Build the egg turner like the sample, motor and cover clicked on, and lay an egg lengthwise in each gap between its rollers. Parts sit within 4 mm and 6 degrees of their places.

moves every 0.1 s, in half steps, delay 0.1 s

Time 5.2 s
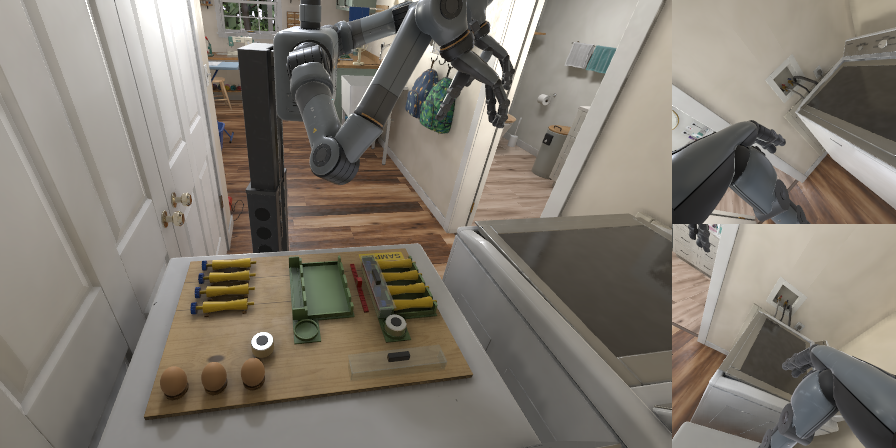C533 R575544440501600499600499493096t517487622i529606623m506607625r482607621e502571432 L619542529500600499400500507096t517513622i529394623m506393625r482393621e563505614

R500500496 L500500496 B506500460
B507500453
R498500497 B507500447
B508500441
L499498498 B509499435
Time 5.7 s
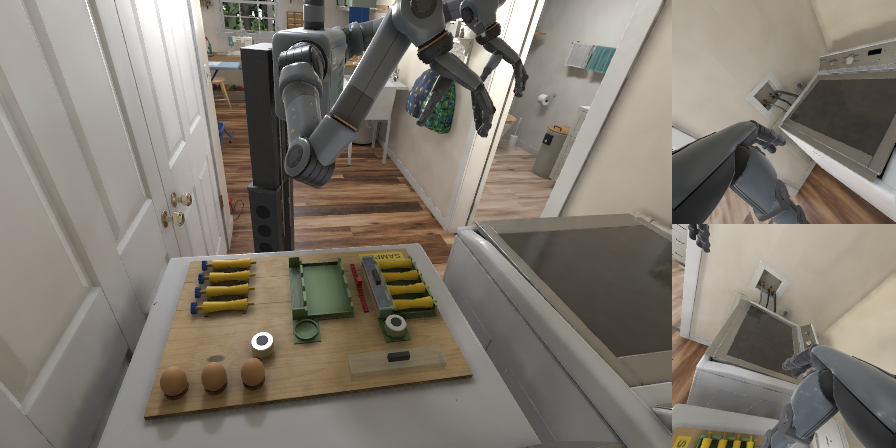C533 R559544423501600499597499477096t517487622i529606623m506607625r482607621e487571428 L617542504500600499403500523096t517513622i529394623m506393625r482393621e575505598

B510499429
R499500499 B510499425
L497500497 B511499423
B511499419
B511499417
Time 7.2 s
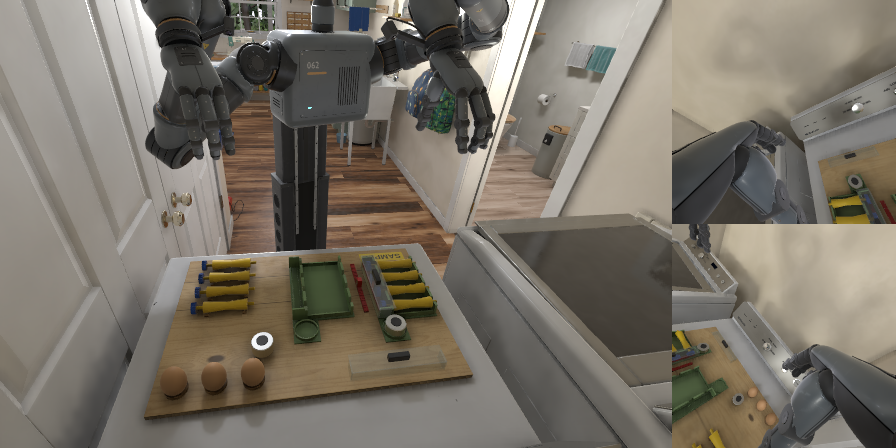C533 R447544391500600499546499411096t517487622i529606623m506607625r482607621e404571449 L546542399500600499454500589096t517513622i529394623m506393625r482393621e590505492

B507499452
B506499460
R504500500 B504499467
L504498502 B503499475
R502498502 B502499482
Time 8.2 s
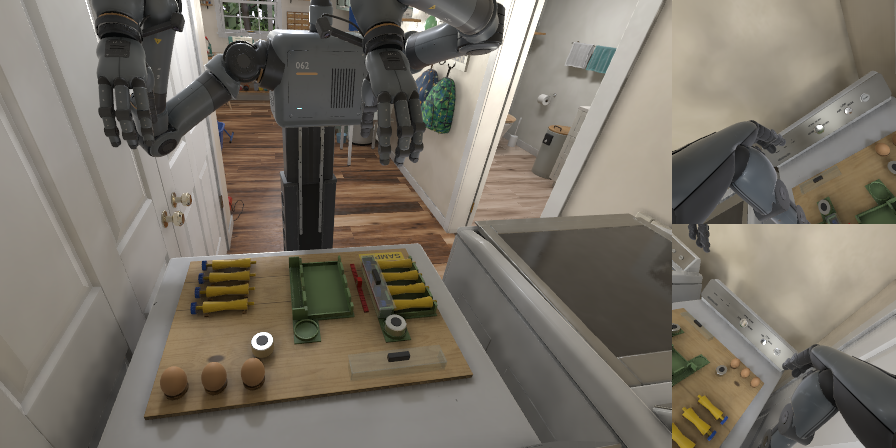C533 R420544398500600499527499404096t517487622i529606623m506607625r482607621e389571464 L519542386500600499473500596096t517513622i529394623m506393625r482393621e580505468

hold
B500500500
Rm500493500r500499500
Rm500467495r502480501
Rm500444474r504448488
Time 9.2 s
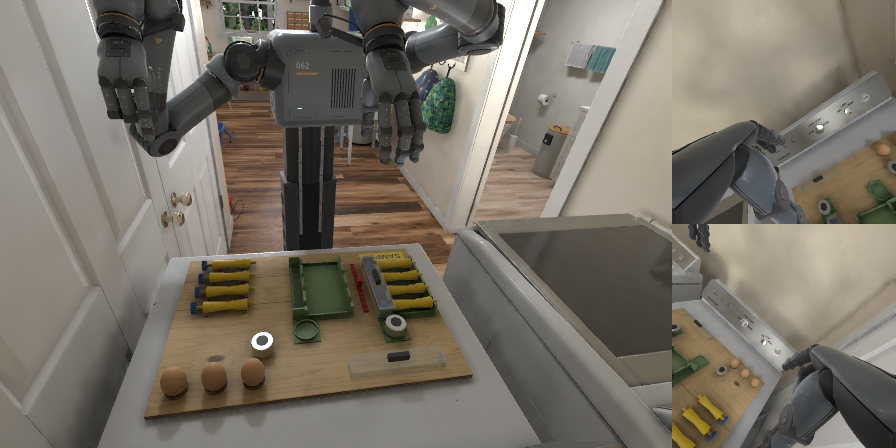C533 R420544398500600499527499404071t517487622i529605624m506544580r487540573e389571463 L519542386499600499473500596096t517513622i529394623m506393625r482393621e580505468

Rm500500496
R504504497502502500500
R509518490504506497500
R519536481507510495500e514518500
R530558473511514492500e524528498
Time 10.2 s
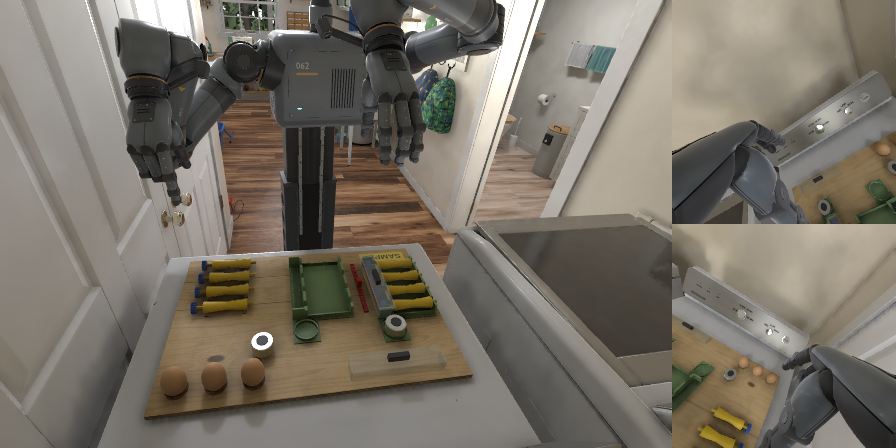C533 R434567389511599513507512401071t517487622i529605624m506544575r487540567e398581464 L519542386500600499473500596096t517513622i529394623m506393625r482393621e580505468

R619630497512526496500e561550514
R631626509506522499500e564546518
R642618525502520500500e566544521
R646602539498516498500e567538523
R649586553494510499500e567534525
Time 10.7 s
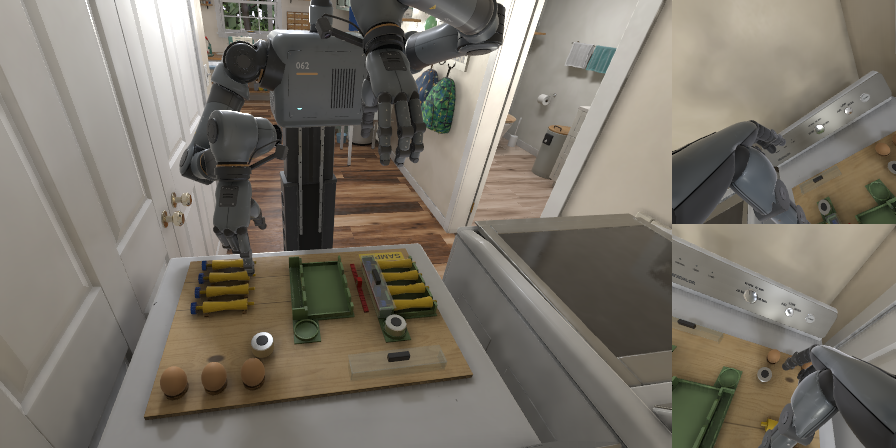C533 R467601388517597519485522404071t517487622i529605624m506544575r487540567e415593467 L519542386500600499473500596096t517513622i529394623m506393625r482393621e580505468

R644568561491506497500e563528526
R634550565489504494500
R622536565487500492500
R605522562489498492500
R584512553491498493500
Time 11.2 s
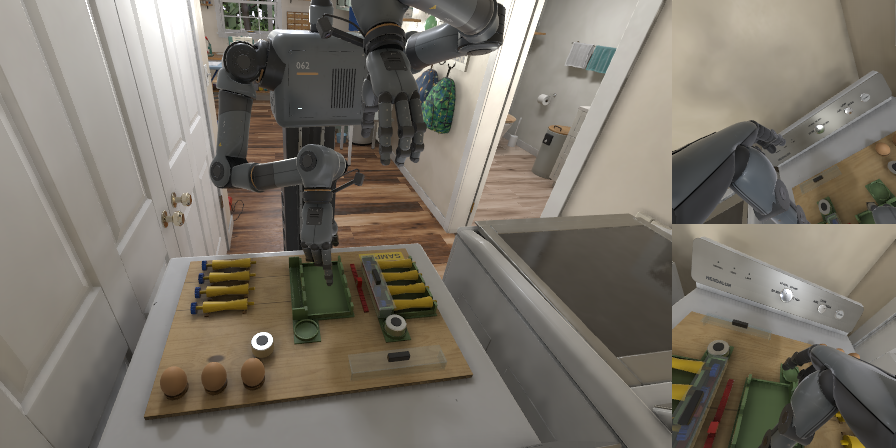C533 R505618403521597510480514403071t517487622i529605624m506544575r487540567e431601474 L519542386500600499473500596096t517513622i529394623m506393625r482393621e580505468

R564506542493498493500
R539502528495498495500
R518500513
hold
hold
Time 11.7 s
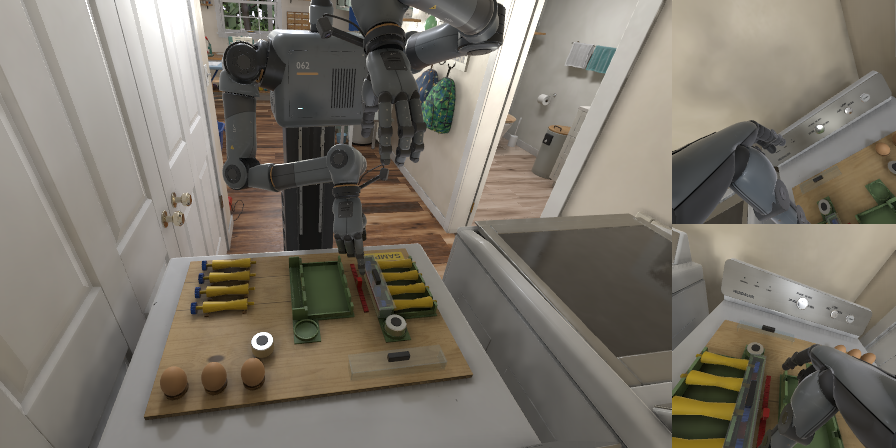C533 R520620413525597504482509402071t517487622i529605624m506544575r487540567e438602478 L519542386499600499473500596096t517513622i529394623m506393625r482393621e580505468

hold
R500504500i500499501
R500528500t500506502i499489502e488500502
R498554500t500511502i498483502
R498562500t500512501
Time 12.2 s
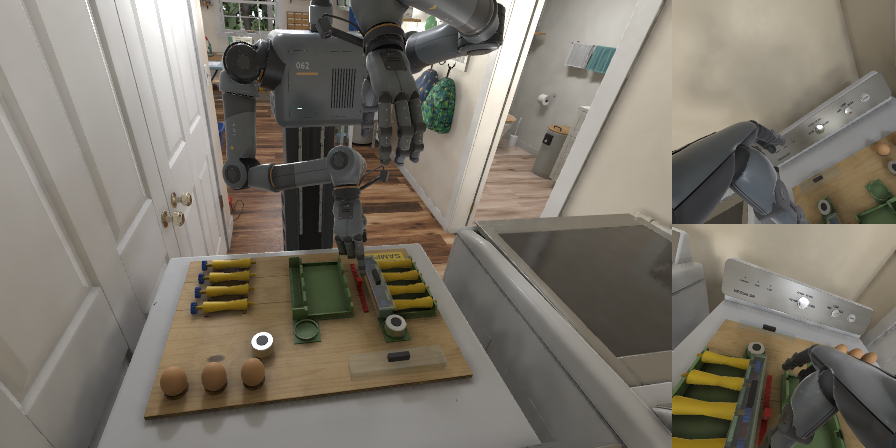C533 R520622413526597504482509402069t517488622i529602624m506544575r487540567e437602478 L519542386499600499473500596096t517513622i529394623m506393625r482393621e580505468

R498552500t500512500i499490499
R500530502t500510499i499491499
R500508502t500512500i499490500
Rt500513500i499488500
Rt500512500i499488500
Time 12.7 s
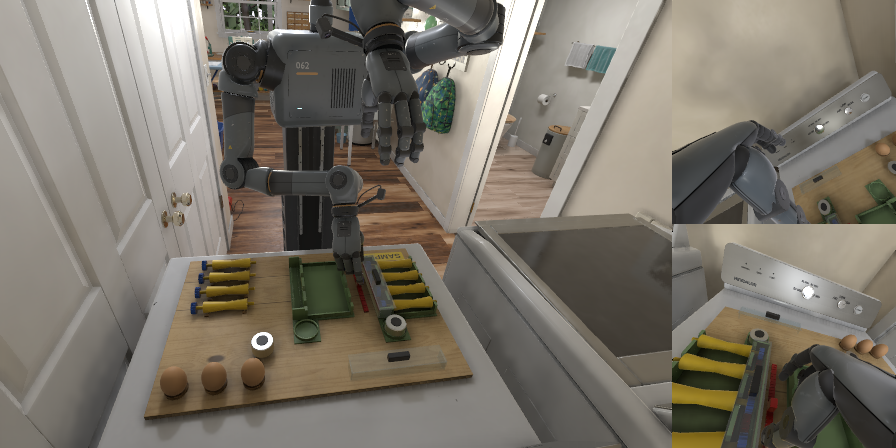C533 R520633413526597504482509402040t517506623i527582625m506544575r487540567e435603480 L519542386499600499473500596096t517513622i529394623m506393625r482393621e580505468

Rt500510500i499489500
Rt500508500i500495500
R500500500t500507500i500497500
Rt500503499i499492498
Rt501517496i498479493m500500497r500500498
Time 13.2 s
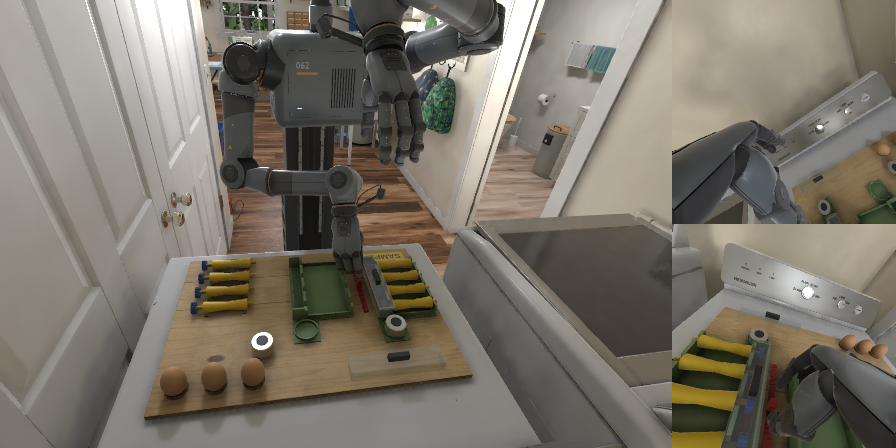C533 R520633413526597504482509402018t517522624i525568625m506544575r487540567e435603480 L519542386499600499473500596096t517513622i529394623m506393625r482393621e580505468

Rt500502500i500501500m500501500r500499500
Rt500506499i500498499m500500499r500500499
R500500500t499494502i501512504m500500502r500500501
R497516494498498500500
R496538488
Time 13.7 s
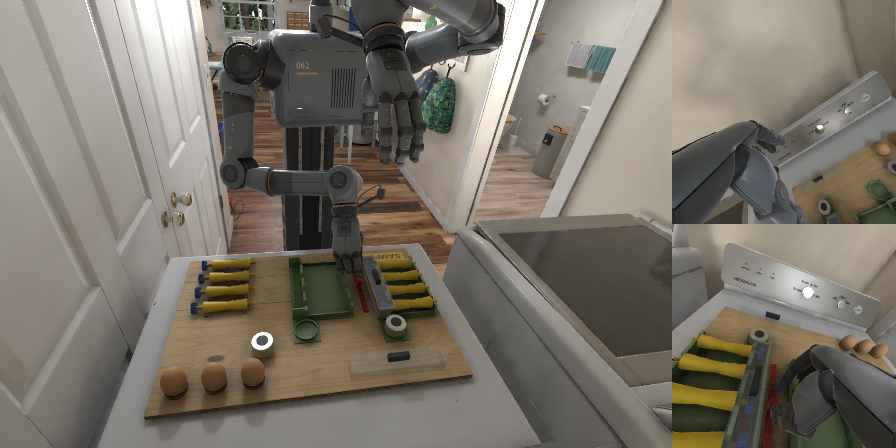C533 R520633413526597504482509402007t517529622i525561623m506544574r487540566e435603480 L519542386499600499473500596096t517513622i529394623m506393625r482393621e580505468

R496550490i500502500
R497550496
R498534500e494500499
hold
Rt501505500i500496500
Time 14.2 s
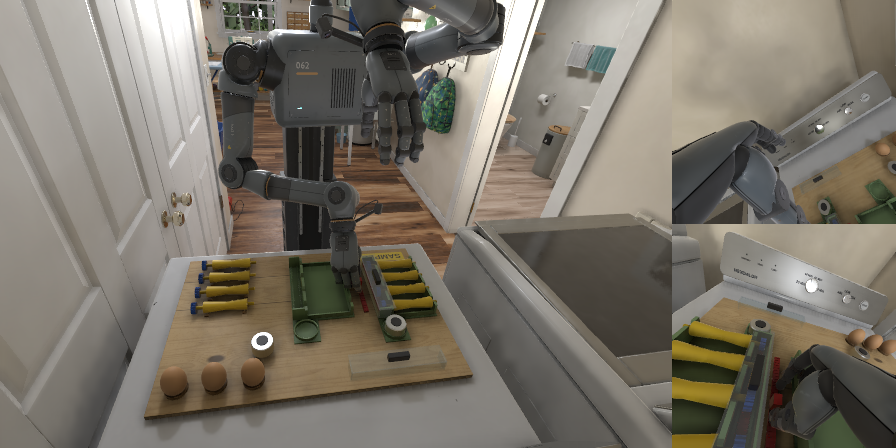C533 R520643411526597503483507402014t516525624i525567625m506544575r487540567e434603481 L519542386500600499473500596096t517513622i529394623m506393625r482393621e580504468

R500512498t500506500
Ri499496500
Rt500505500i500495500
Rt500504500
Rt500504500i499495500
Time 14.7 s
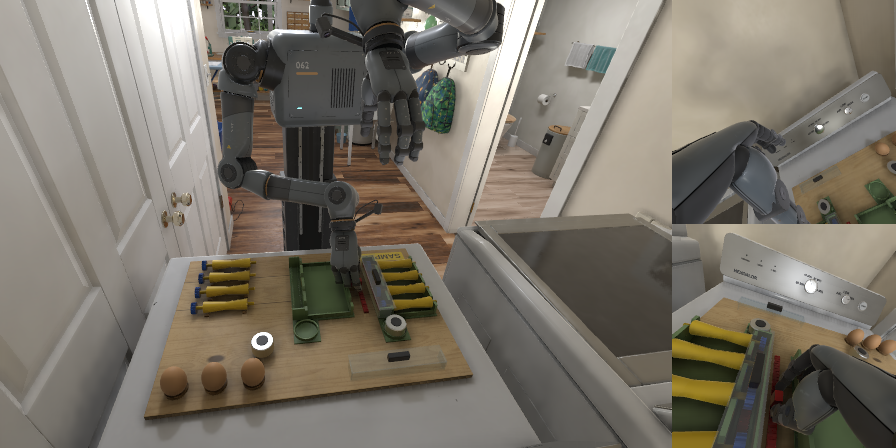C533 R520643411525597502482506402005t517531624i525562625m506543574r487540567e433603480 L518542387500600499473501596096t517513622i529394623m506393625r482393621e580505468

hold
Rt501503499i500496499m500501500
Rt501507497i499493497m500500498r500500498
Rt501510497i499490496m500500497r500500497
Rt501510497m500500497
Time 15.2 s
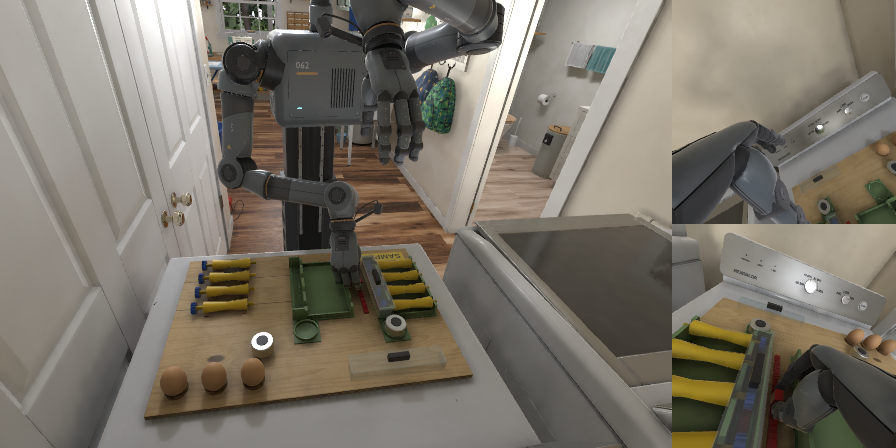C533 R520643411525597502482507402001t517533623i525559625m506543573r487540566e433603480 L518542387500600499473501596096t517513622i529394623m506393625r482393621e580505468

Rt501511497m500500497r500500497
Rt502511497m500500497r500500497
Rm500500497
Rm500500497r500500497
R496500499
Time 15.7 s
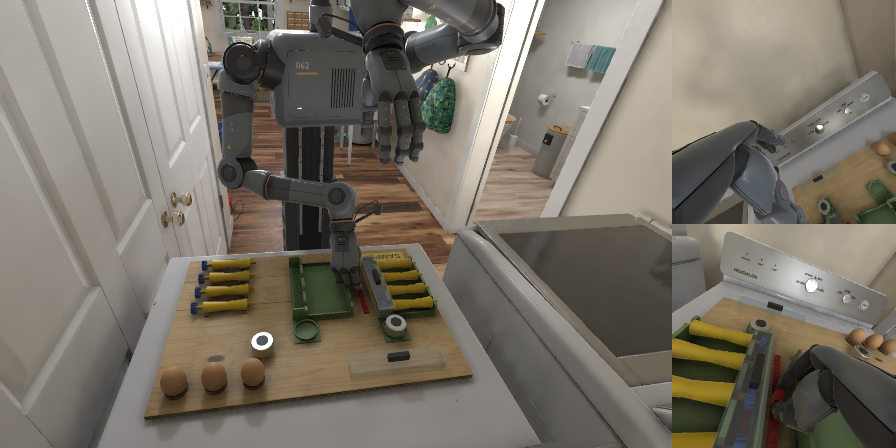C533 R520643411526597503483507402000t516533623i524558624m506543568r487540561e433603480 L519542386500600499473501596096t517513622i529394623m506393625r482393621e580505468

R486480498m500500497r500501497
R471458495
R450446492
R427450490m500501499r500501498
R411458486e435490511
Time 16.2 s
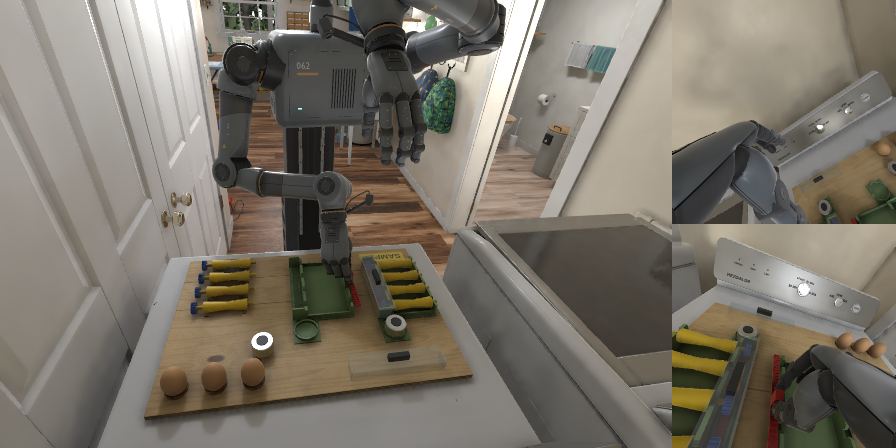C533 R512634409526597503483508402000t516534623i525558625m506543565r487541558e429603481 L519542386499600499473500596096t517513622i529394623m506393625r482393621e580505468

R402468484
R398478484
R402490486
R421506489
R444516491
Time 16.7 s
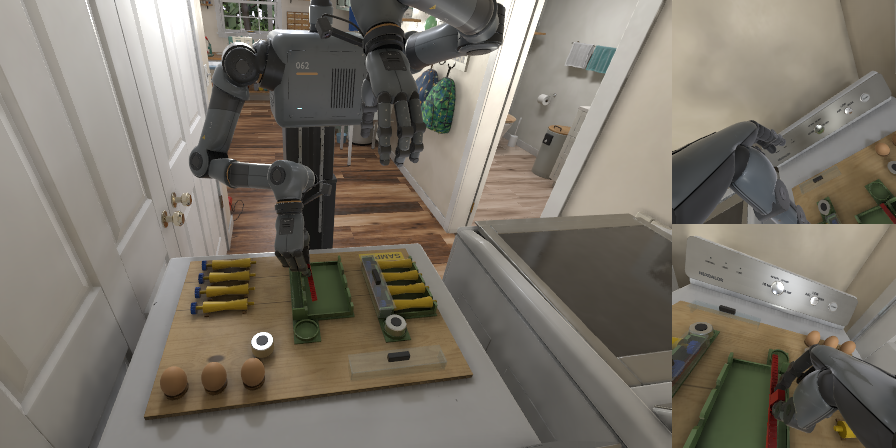C533 R485629406526597503483508402000t516534623i525558625m506544564r487542556e411599487 L519542386499600499473500596096t517513622i529394623m506393625r482393621e580505468

R473512496
hold
R502500500
hold
R500500500500500502500
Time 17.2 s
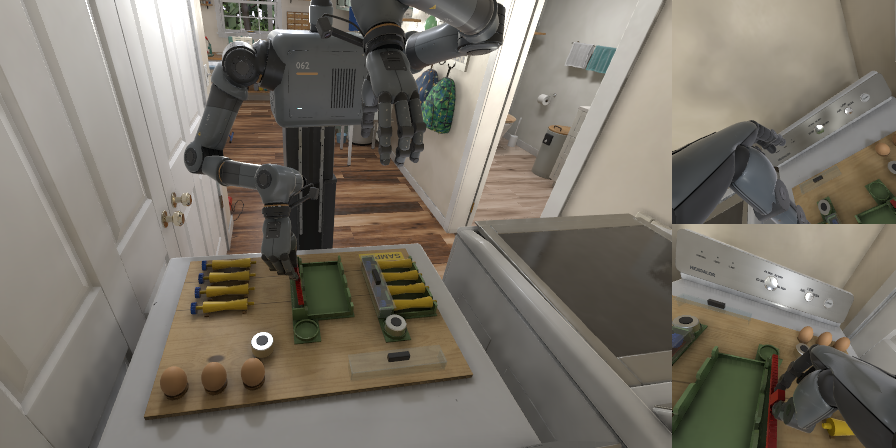C533 R480631405525597504483508402000t516534623i525558625m506544564r487542556e407598490 L519542386499600499473500596096t517513622i529394623m506393625r482393621e580505468

R502500500502504510500
R504502499503508518500
R508502499504510522500e525504467
R506506499503508516500
R500522498505504495500
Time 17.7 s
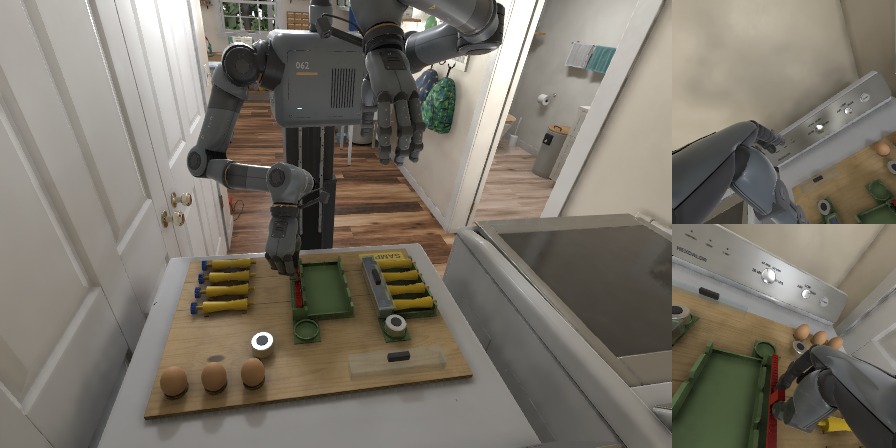C533 R481631405514599504476508403000t516534623i525558625m506544564r487542556e411599485 L519542386500600499473500596096t517513622i529394623m506393625r482393621e580505468

R491534497506502477500t504510497m500501499r500501500
R488538500504500475500
R490534502503500481500
R496524501
R498526502i500495499
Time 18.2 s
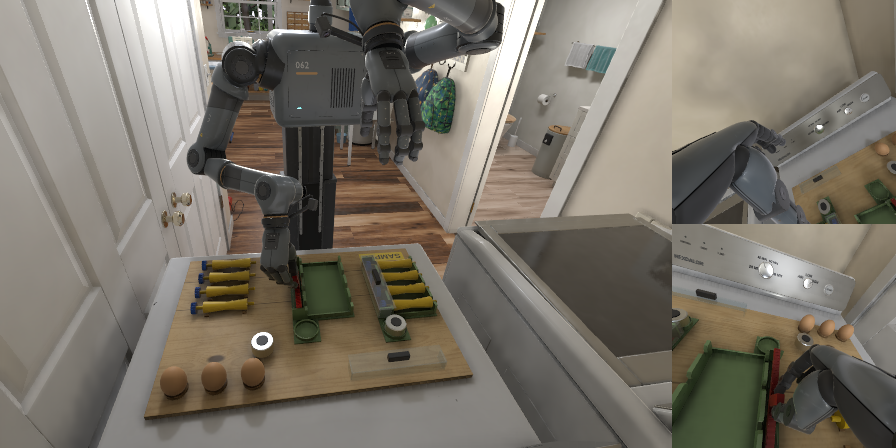C533 R480637404529595507477514404002t515531624i524555623m506545563r486543556e409599490 L518541387500600499473501596096t517513622i529394623m506393625r482393621e580504468

R500526502503500504500
R500526502504500510500t503513497i500495499
R505526505502500522500
R509528507499500533500
R511530506500500536500
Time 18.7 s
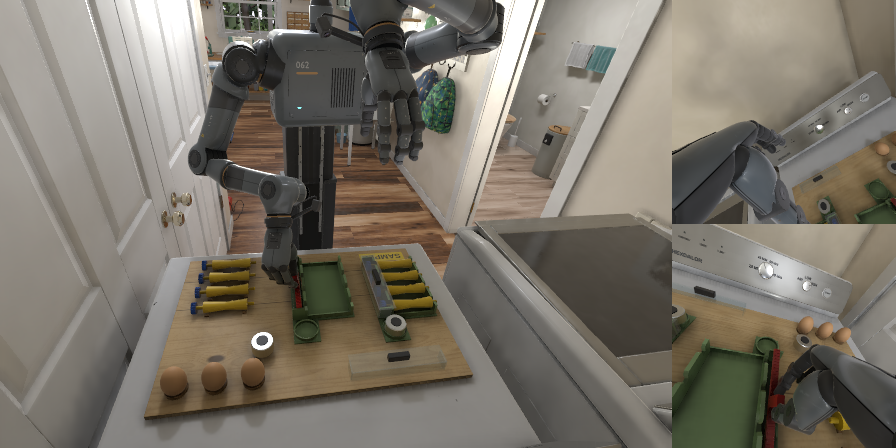C533 R480637404521598504476509403003t515530624i524553623m506545563r486543556e410599489 L518542387500600499473501596096t517513622i529394623m506393625r482393621e580505468

R511532506501500532500e524502472
R505532507503500520500
hold
hold
hold
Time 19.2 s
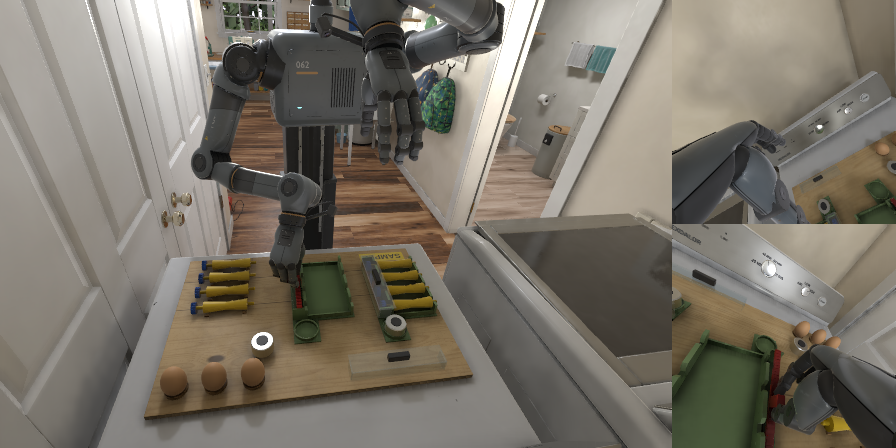C533 R481637404505600501474503404003t514530624i524553622m506545563r486543556e414599483 L518542387500600499473501596096t517513622i529394623m506393625r482393621e580504468

R501512506
R501494506
R500492502
Rt502511497i499491497
hold
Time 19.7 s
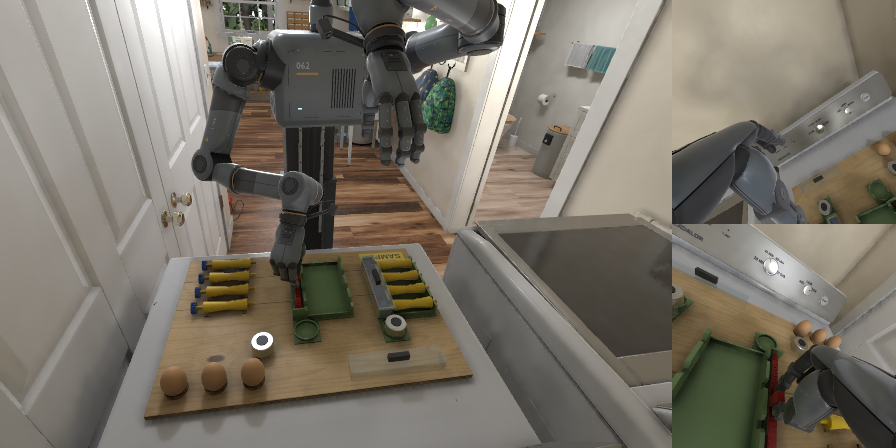C533 R481636404504600504474505404002t515533624i524557624m506545563r486543556e414600483 L519542386499600500473500596096t517513622i529394623m506393625r482393621e580505468

hold
Rt503509498i499490496
hold
R516492501
R542476507500500498500
